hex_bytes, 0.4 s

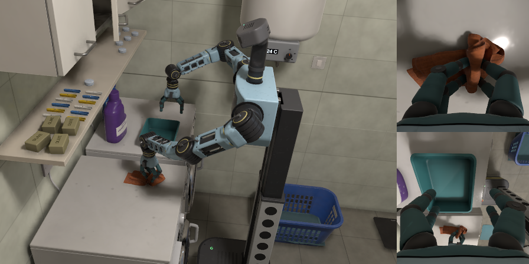R -82 1055 1778, 0 100 0, 100 0 -9, 94, tips 19 -55 131, 19 55 131, -19 55 131, -19 -55 131. L -168 1234 1416, 0 100 0, 89 0 -45, 7, tips 19 28 129, 19 5 128, -19 4 128, -19 27 130. Base. Camera 2106, 3 56 83, 100 -6 0

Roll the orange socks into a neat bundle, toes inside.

80080080080080080026F8008008008008008008008008008008008007FA7E17FF800800800FFF800800800800800800800800800800800800800800800
